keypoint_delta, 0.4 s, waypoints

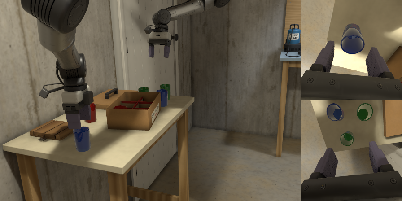R 26 212 1413, -13 95 -28, -91 0 41, 65. L -241 326 888, 0 100 0, 21 0 98, 65. Base. Camera 426, -2 29 96, 100 5 0

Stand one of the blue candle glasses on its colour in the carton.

R500500500 L500525501 B500500500
